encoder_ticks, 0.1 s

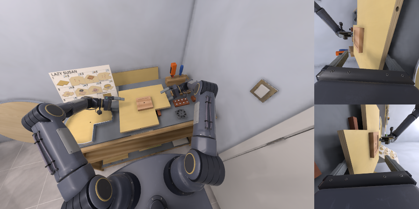R joints 20 68 -10 50 51 91 141, 599 -216 100, -1 93 -37, 0 37 93, 110. L joints 19 63 5 64 42 72 144, 595 128 103, 2 -92 -40, -1 40 -92, 110. Torso joints 553. Base. Head -14 52. Camera 49 -18 739, 60 -15 -79, -24 -97 0
2279,2824,1937,2611,2623,3088,3653,110,2262,2768,2106,2780,2528,2870,3688,110,553,0,0,2048,1889,2639

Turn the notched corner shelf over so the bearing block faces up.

2257,2817,1918,2630,2604,3050,3648,110,2231,2759,2081,2797,2507,2825,3700,110,553,0,0,2048,1890,2639
